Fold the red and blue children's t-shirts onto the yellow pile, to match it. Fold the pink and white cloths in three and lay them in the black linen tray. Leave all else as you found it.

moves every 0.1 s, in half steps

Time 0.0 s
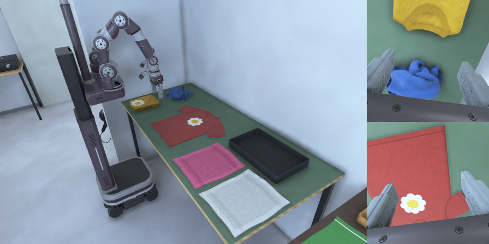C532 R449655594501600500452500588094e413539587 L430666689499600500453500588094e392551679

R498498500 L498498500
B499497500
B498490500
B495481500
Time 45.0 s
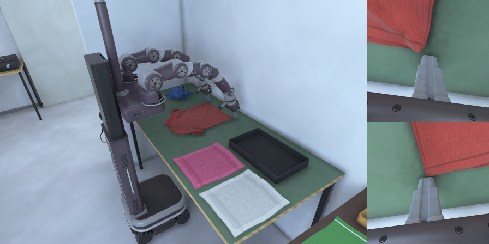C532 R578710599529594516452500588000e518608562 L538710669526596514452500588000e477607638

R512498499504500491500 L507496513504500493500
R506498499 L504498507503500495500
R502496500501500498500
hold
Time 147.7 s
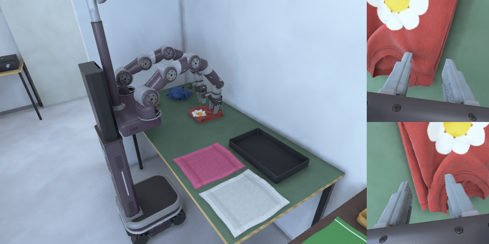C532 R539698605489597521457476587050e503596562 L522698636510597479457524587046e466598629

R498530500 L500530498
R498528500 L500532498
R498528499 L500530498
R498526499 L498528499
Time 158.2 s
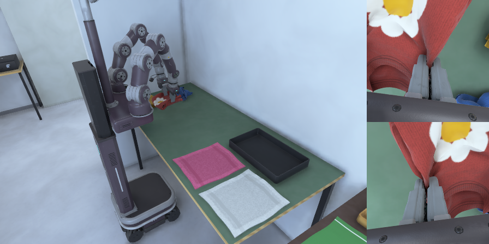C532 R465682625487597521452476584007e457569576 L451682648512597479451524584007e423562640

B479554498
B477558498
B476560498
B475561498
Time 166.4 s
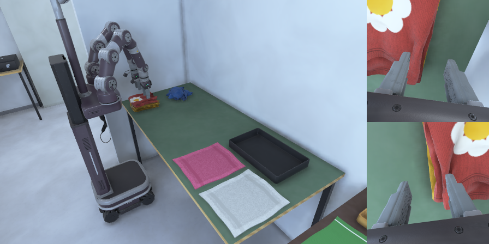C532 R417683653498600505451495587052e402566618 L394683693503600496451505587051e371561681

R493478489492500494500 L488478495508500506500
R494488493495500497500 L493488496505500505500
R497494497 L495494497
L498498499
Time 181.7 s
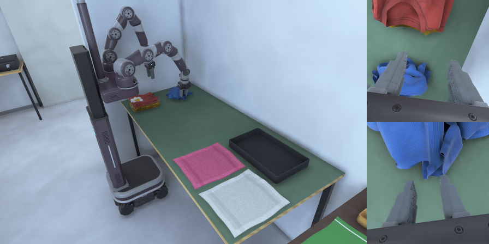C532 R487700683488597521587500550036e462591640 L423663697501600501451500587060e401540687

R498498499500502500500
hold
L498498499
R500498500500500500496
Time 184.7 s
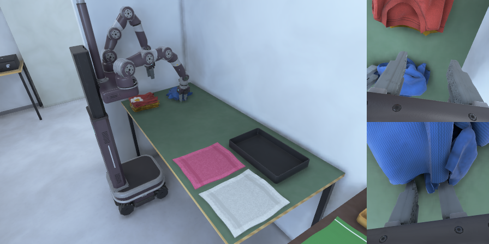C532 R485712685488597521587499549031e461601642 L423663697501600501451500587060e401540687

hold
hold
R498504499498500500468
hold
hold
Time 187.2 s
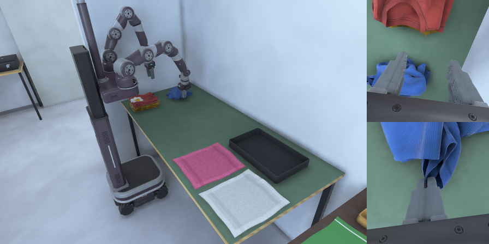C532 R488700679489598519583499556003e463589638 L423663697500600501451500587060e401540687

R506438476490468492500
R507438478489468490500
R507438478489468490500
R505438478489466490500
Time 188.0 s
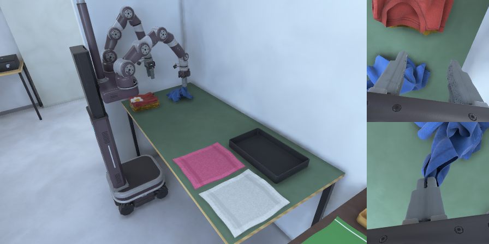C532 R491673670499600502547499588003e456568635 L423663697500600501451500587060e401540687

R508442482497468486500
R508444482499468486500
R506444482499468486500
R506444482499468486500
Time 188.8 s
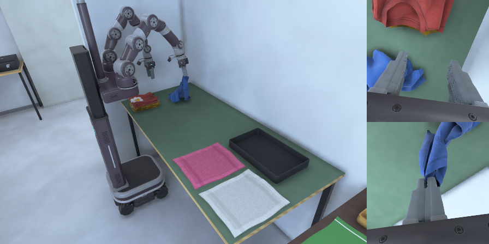C532 R495649663520598505499495600003e445548624 L423663697500600501451500587060e401540687

R504448484500470485500
R507448486500470485500
R507448486499468486500
R505450486499468486500
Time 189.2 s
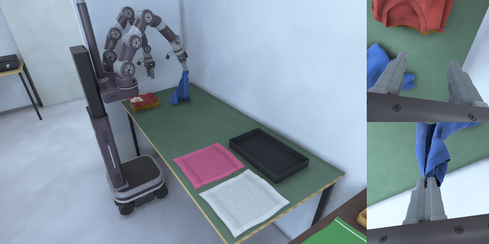C532 R496638660529595511475496597002e439540617 L423663697500600501451500587060e401540687

R505450486500470485500
R503456487500472485500
R501462489501476487500
R502472493500484492500
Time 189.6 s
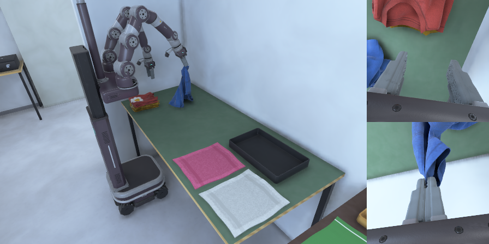C532 R497629658536592519455500589002e434535611 L423663697500600501451500587060e401540687

R501482496501490496500
hold
hold
hold
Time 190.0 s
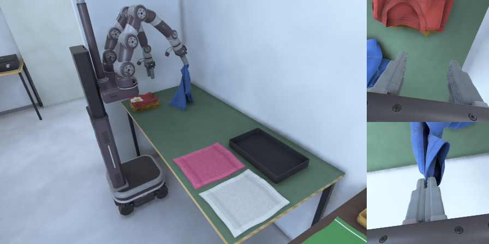C532 R498627657537591520451500587002e433534609 L423663697500600501451500587060e401540687

hold
hold
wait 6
R498494499 L500494498
R498486499e502488501 L500486498e502488500
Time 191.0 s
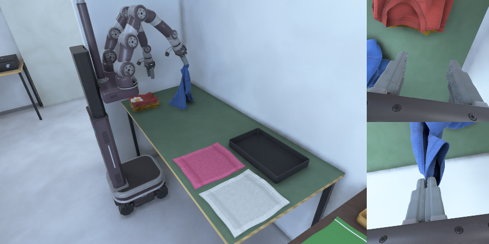C532 R498627657537591520451500587002e433534609 L423663697500600501451500587060e400540687

R498474499e503474503 L498474499e502476501
R498464499e503464503 L498464500e505466503
R498456499e502458501 L498456499e502460501
R500448498e500454500 L498448499e498454499
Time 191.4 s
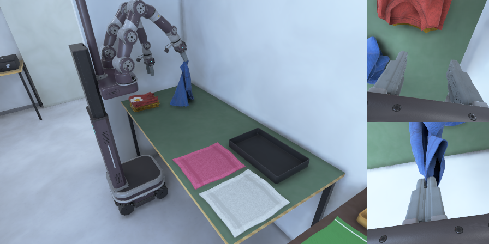C532 R498619657537591520451500587002e433526609 L423655697500600501451500587060e400532687

R500444498e498454499 L498444499e493450498
R498446499e498456499 L498448499e495454497
R498452499e500458500 L500454498e500458500
R498456500e500458502 L500456498e502460501
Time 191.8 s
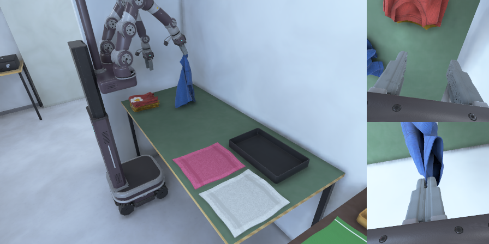C532 R498608657537591520451500587002e432516609 L423644697501600501451500587060e399522686

R498456500e502458501 L498456500e502460501
R498456499e500458502 L498458500e500460502
R498456499e500458500 L498458499e500460500
R498456499e502460501 L498456499e500458500
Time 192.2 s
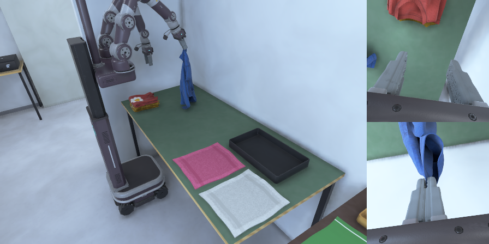C532 R498598657537591520451500587002e432507609 L423635697501600501451500587060e399512686

R498456499e502460501 L498456499e502460501
R498458499e502460501 L498460499e504460501
R498458499e502460501 L498458499e502460501
R498458499e502458501 L498458499e502460501
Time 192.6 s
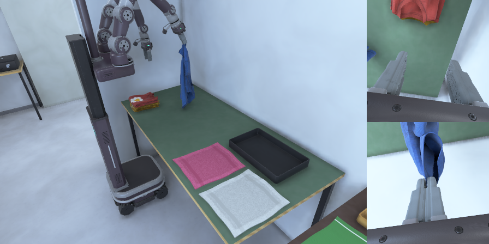C532 R498589657537591520451500587002e432498609 L423626697500600501451500587060e399503686

R498456499e502458501 L498456499e502458501
R498454499e502458501 L500454498e502458500
R498458499e502458501 L500460498e504462501
R498470499e505462505 L498470499e512468505
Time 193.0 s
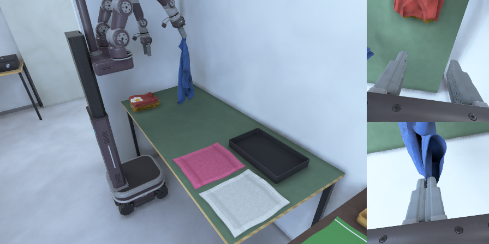C532 R498580657537591520451500587002e433488609 L423617697500600501451500587060e400494687

R498482499e505476505 L498482500e509480504
L498492500
hold
hold
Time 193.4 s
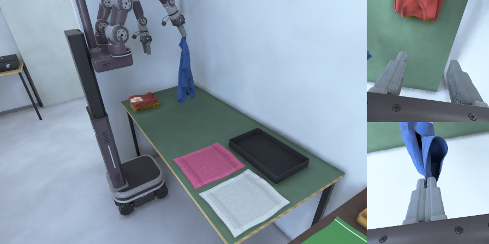C532 R498578657537591520451500587002e433485610 L423615697500600501451500587060e401491687

hold
hold
hold
hold
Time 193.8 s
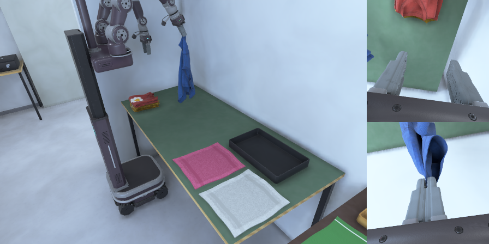C532 R498578657537591520451500587002e433485610 L423614697501600501451500587060e401491687

hold
hold
hold
hold
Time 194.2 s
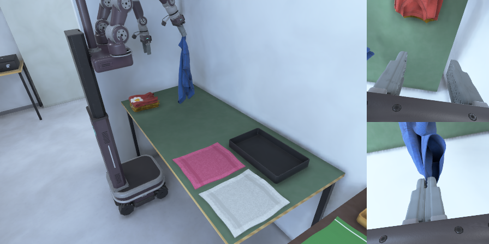C532 R498578657537591520451500587002e433485610 L423614697500600501451500587060e401491687

hold
hold
hold
hold
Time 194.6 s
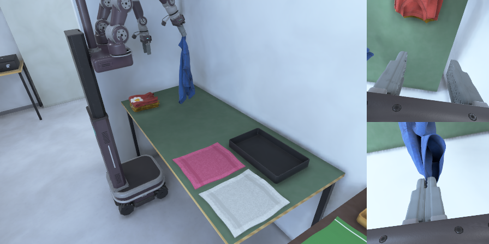C532 R498578657537591520451500587002e433485610 L423614697500600501451500587060e401491687

hold
hold
hold
hold
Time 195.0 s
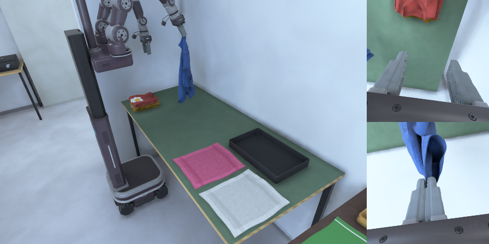C532 R498578657537591520451500587002e433485610 L423614697500600501451500587060e401491687

hold
hold
hold
B500499500
B498493500
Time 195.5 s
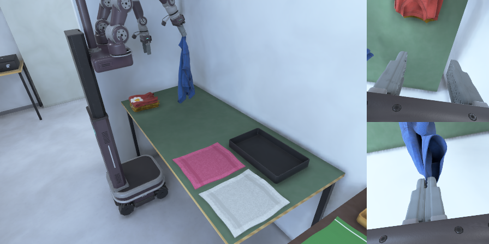C532 R498578657537591520451500587002e433485610 L423615697501600501451500587060e401491687

B495482501
L500496492 B492470501
B490460502
B488451502
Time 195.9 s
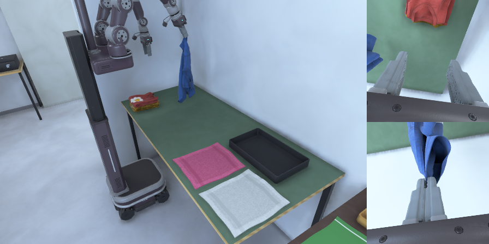C532 R501578644537591520451500587002e436485597 L426614683501600500451500587060e403491675

B486444502
B485440502
B485439503
B485440503
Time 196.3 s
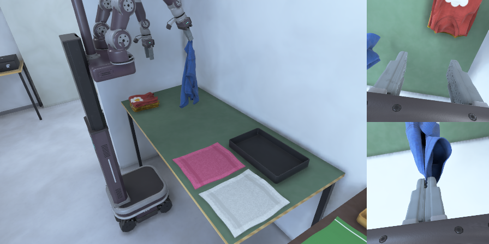C532 R508578618536591521450500587002e443485573 L433614657500600501450500587060e410491650

B485442502
B486447502
B488455502
B491464501
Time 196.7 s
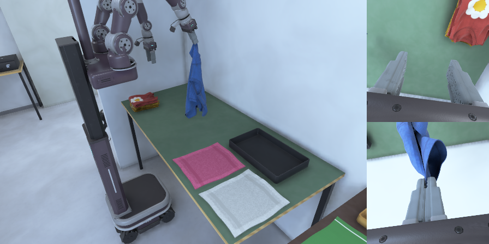C532 R514578595536591522449500586002e449485550 L439614634500600501450499586060e416491627

L496500507498500500500 B494475501
B497487501
hold
hold
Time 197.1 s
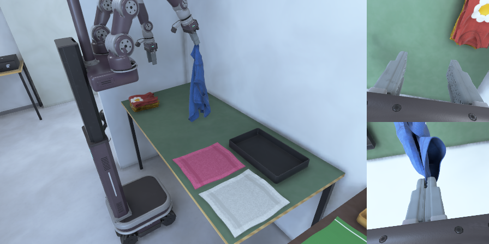C532 R515578592536591521449500586002e451485543 L440614630500600500449500586060e418491620

hold
hold
hold
hold
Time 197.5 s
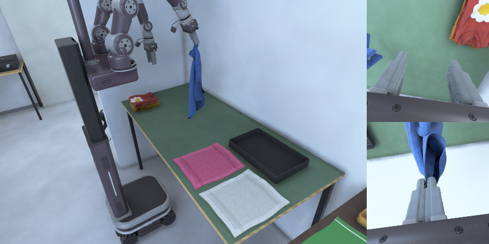C532 R515578592536591521449500586002e451485543 L440614631500600500449500586060e417491620

R499498496
hold
hold
hold
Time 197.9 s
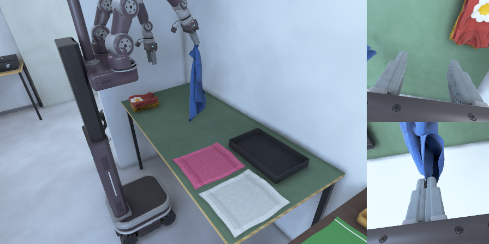C532 R515578592536591521449500586002e451485543 L440614631500600500449500586060e418491620

hold
hold
hold
hold
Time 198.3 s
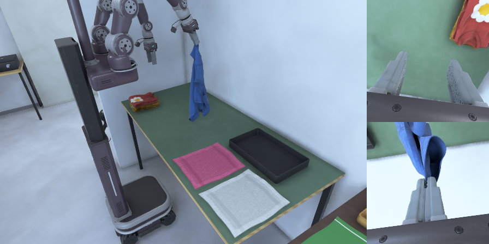C532 R515578592536591521449500586002e451485543 L440614630500600500449500586060e417491620

hold
hold
hold
hold
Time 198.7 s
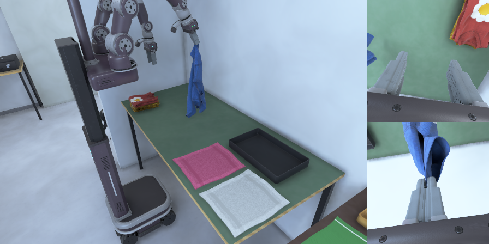C532 R515578592536591521449500586002e451485543 L440614631500600500449500586060e418491620

hold
hold
hold
hold
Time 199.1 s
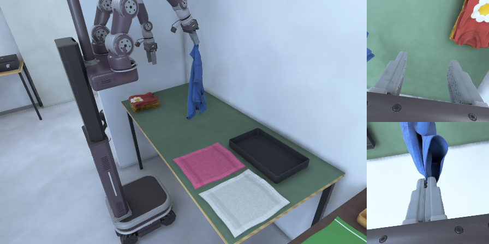C532 R515578592536591521449500586002e451485543 L440614631500600500449500586060e417491620

hold
hold
hold
hold
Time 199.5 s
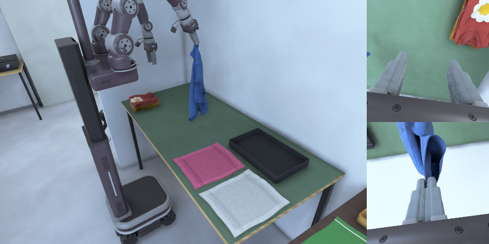C532 R515578592536591521449500586002e451485543 L440614631500600500449500586060e417491620

hold
hold
hold
hold
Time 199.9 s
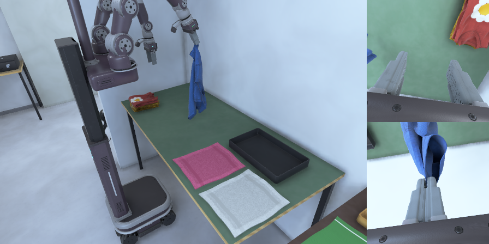C532 R515578592536591521449500586002e451485543 L440614631500600500449500586060e417491620

hold
hold
hold
hold
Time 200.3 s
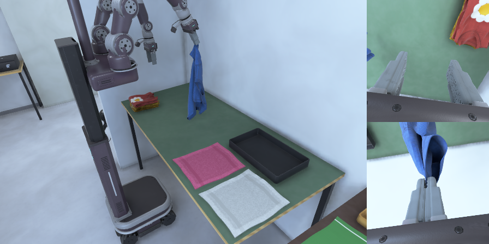C532 R515578592536591521449500586002e451485543 L440614631500600500449500586060e417491620

hold
hold
hold
hold
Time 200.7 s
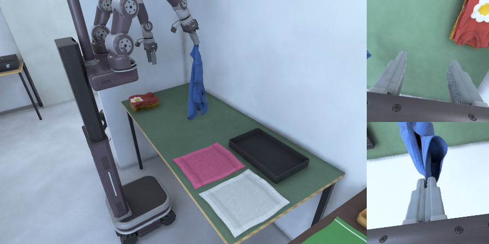C532 R515578592536591521449500586002e451485543 L440614631500600500449500586060e417491620

hold
hold
hold
hold
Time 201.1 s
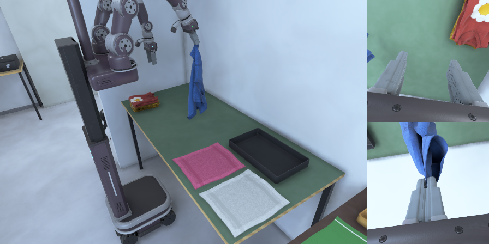C532 R515578592536591521449500586002e451485543 L440614631500600500449500586060e417491620

hold
hold
hold
hold
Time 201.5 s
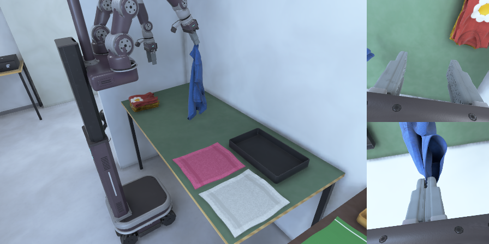C532 R515578592536591521449500586002e451485543 L440614631500600500449500586060e417491620

hold
hold
hold
hold
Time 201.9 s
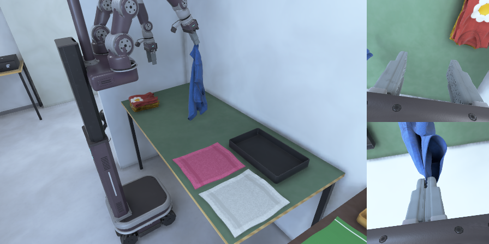C532 R515578592536591521449500586002e451485543 L440614631500600500449500586060e417491620

hold
hold
hold
hold
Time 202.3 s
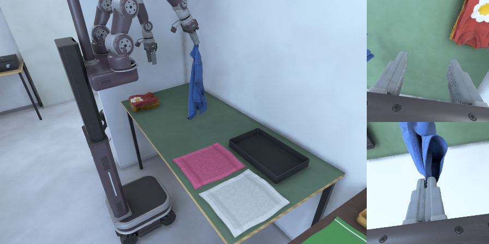C532 R515578592536591521449500586002e451485543 L440614631500600500449500586060e417491620

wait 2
L500500498
L507510502501506498500
L520528507506518490500
L536550512508530483500
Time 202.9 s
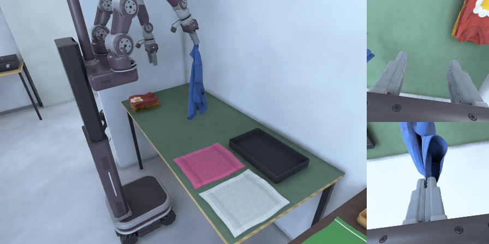C532 R515578592536591521449500586002e451485543 L442617631503600502455500589060e420494621

L551570508511540477500
L560586493511550470500
Re500500502 L563592472508558465500e562598515
Re500500502 L555592449504562460500e553608514
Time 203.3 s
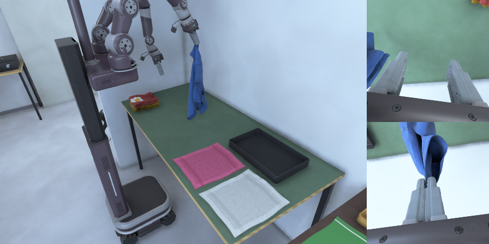C532 R515578592536591521449500586002e451485543 L455636630524597504489499599060e434510625

Re502500500 L542582428497558455500e546614511
L526568415493552456500
L510550415490544461500
L499532424489532466500
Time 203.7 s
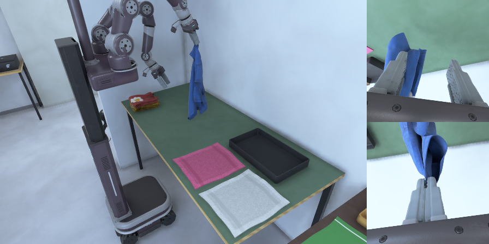C532 R515578592536591521449500586002e451485543 L462651614550586486528500596060e442533626

L494518444489522474500
L494508467494512485500
L495502487
L497498497500502498500
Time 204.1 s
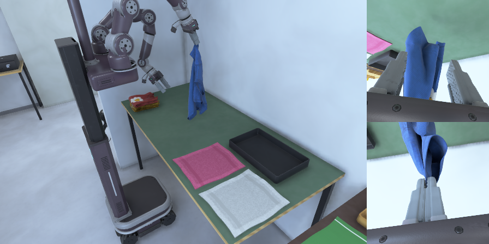C532 R515578592536591521449500586002e451485543 L461654606558578477537500593060e444542626

L498498499
hold
L498500499500500500490
R496496499502502500500 L500500498
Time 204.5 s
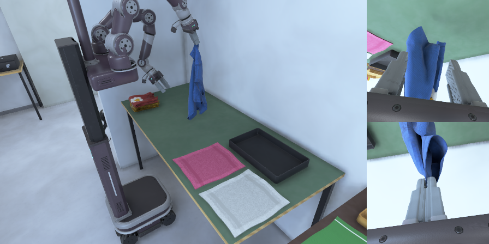C532 R515578592536591521449500586002e451485543 L461654606558578476538500592049e444542626

R496496501502504501500 L500500498500498498500
R495494503505508503500 L500500500500496498500
R491492506507512504500 L500502500500494498500
R490490509508516506500 L501504498500494498500
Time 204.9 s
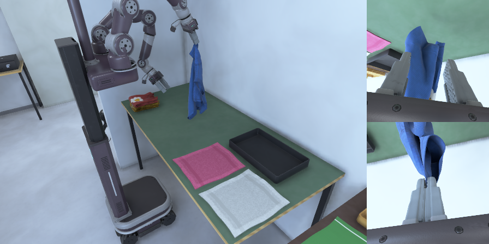C532 R514577593536591522455496589002e451485543 L462655606559577478535500593050e444543625

R490488509508518506500 L501506498500494498500
R490488509510518506500 L500506500500492500500
R490490509510518508500 L500504500500492500500
R490490509510518508500 L501504498500492498500
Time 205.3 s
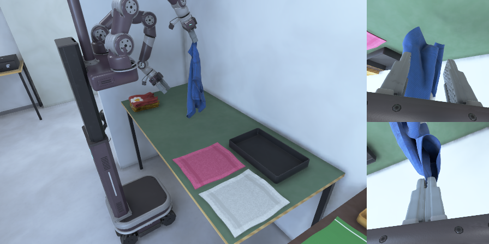C532 R513575595534591523468488594002e450484543 L462656606561577481530500595050e445545623

R490490509510518506500 L501504498500494498500
R490490509510518506500 L502504500500494498500
R490490509510520506500 L502504500500492498500
R490490509510520506500 L502504500500492498500
